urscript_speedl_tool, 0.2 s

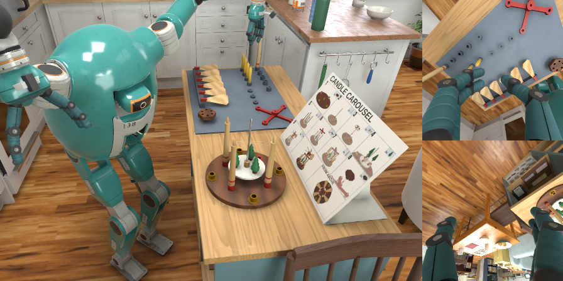R -320 389 529, 28 94 -20, 58 0 82, 126, tips 0 -75 146, 12 74 147, -12 74 147. L 185 472 1355, -1 100 1, -54 0 -84, 28, tips 0 23 145, 12 -22 147, -12 -22 146. Base. Camera 728, 0 60 80, 100 -1 0

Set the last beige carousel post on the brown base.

speedl(in_tool([0.000, 0.000, 0.000, 0.00, 0.00, 0.00]), a=5) # right
rq_move(0) # right
set_thumb([0.000, 0.000, 0.000]) # right
set_index([0.000, 0.000, 0.000]) # right
set_middle([0.000, 0.000, 0.000]) # right
speedl(in_tool([-0.081, -0.264, 0.010, 0.01, 0.01, -0.16]), a=5) # left
rq_move(200) # left
set_thumb([0.000, 0.000, 0.000]) # left
set_index([0.000, 0.000, 0.000]) # left
set_middle([0.000, 0.000, 0.000]) # left
set_base([0.000, 0.000, 0.00])
